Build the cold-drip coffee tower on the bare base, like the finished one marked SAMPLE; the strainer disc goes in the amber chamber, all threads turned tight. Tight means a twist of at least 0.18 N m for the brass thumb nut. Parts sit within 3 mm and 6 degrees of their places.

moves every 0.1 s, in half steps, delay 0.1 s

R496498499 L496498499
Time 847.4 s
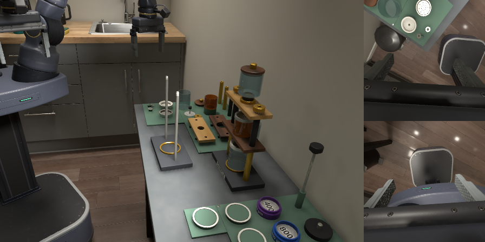C528 R388560449500600500427500431110e317469445 L470568511500600500428500431110e404475535

B502499503
B506496509
B512491519
B519487529
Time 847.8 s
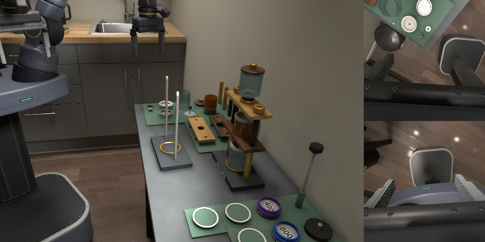C528 R390560448500600500430500429110e318469442 L470568512500600500430500429110e403475534

B526483539
B532480548
B536477556
B542474564
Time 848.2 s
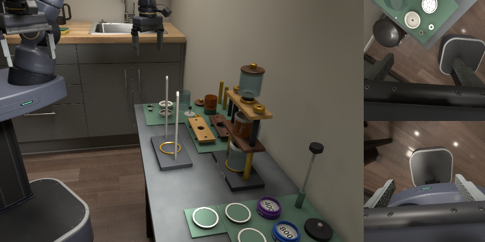C528 R399560442500600500441500419110e328469427 L469568517500600500441500419110e401475529

R498500499 B545471569
B550469575
L498498499 B553467581
B556467584
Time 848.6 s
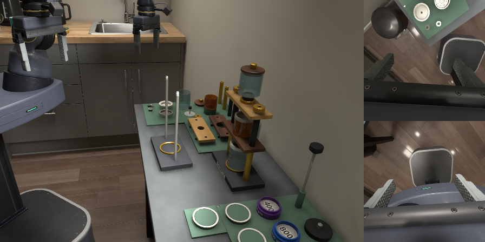C528 R412560436500600500457500410110e348469407 L467568523500600500457500410110e397475522

B557466586
B558466586
B558465588
B556466585
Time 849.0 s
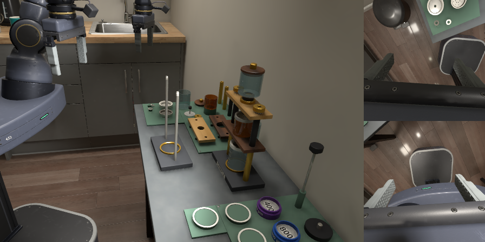C528 R431560433500600500480500402110e376469389 L463568531500600500480500402110e395475512

B554467582
B551469577
B548470573
B544472567
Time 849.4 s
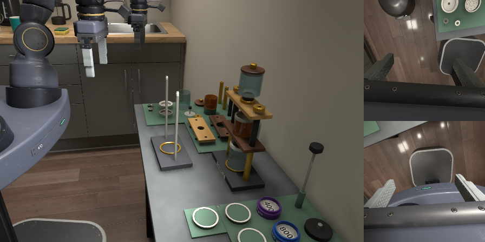C528 R449560434500600500503500400110e404469379 L458568537500600500503500400110e396475503

B540474561
B534478552
B529482544
B523486535
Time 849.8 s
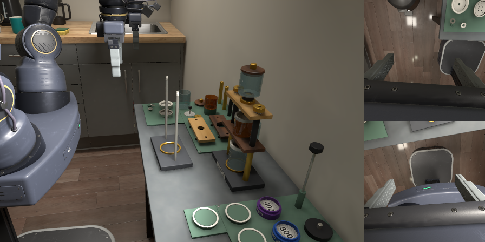C528 R460560437500600500518500402110e425469375 L453568540500600500518500402110e397475497

B517489526
B509493515
hold
hold
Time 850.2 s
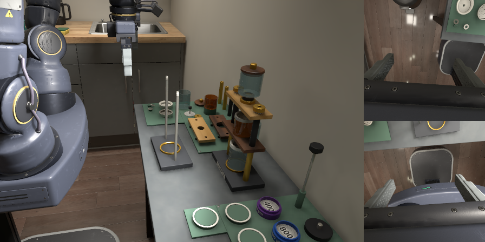C528 R463560439500600500523500403110e432469375 L452568541500600500523500403110e398475495

hold
hold
hold
hold
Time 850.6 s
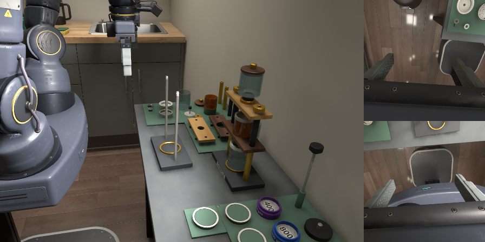C528 R464560439500600500523500403110e432469375 L452568541500600500523500403110e398475495

hold
R506498462 L520502487
R517498426 L546510476500500500464
R524500401 L572522464
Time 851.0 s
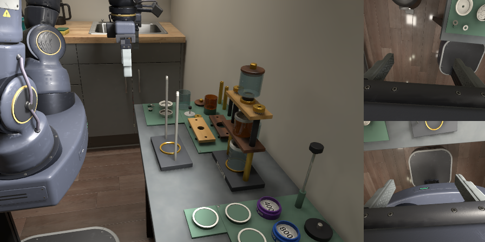C528 R465560432500600500523500403110e432468369 L456569539500600500523500403110e400476497

R525500397 L584534461
R524500392 L590544461
R524498392 L588548460501502498500
R521498394 L588548460
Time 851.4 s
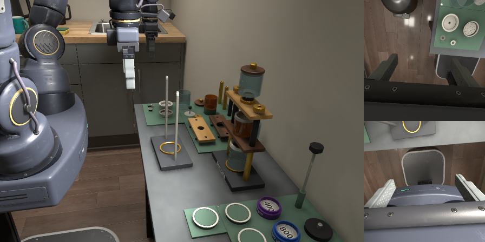C528 R470560411500600500523500403110e431468352 L474578531500600500523500403081e412480502

R522498392 L589550458
R523500396 L586550460
R525500397 L584552461
R525500395 L583556463
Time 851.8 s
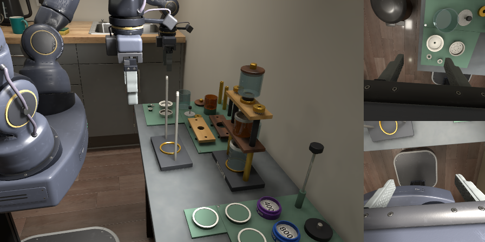C528 R476560387500600500523500403110e427471336 L494590522500600500522500403074e428488505

R523500394 L581556464
R523498396 L562552472
R523498396 L543544479
R523498396e474520459 L522526489
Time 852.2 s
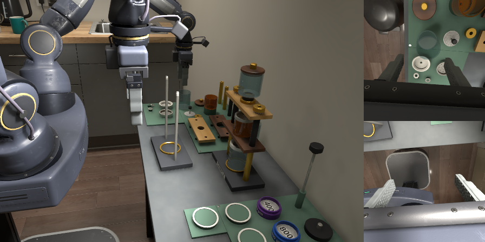C528 R480560368500600501523501403110e421475324 L505600517500600500522500403074e442497505

R525498397e479518465
R523498405 L498498499500502500500
R520500414
R513500446
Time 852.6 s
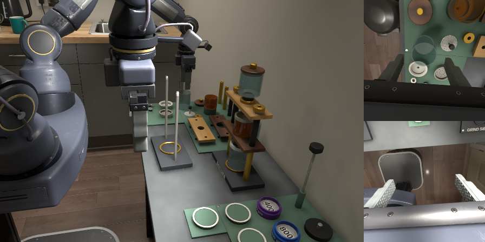C528 R485560349500600500523501403110e416479318 L506601517500600500522500402074e443498505

R503498480
hold
hold
hold
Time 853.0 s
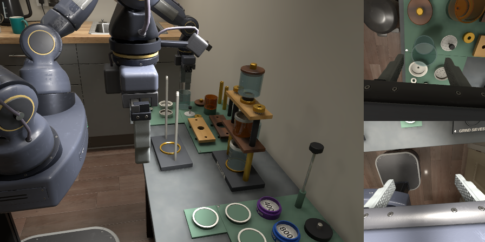C528 R486560346500600500523500403110e416479318 L506601517500600500522500402074e443498505

hold
L496498499
hold
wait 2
L498514501
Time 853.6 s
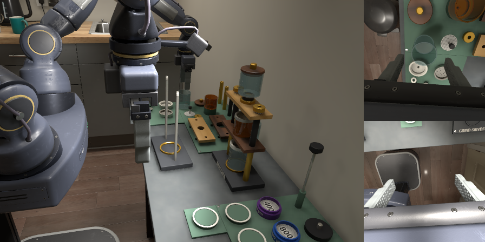C528 R486560346500600500523500403110e416479318 L506601517500600500522500402074e443498505

L496532501
L496542499
L498542499502498499500
L498540499
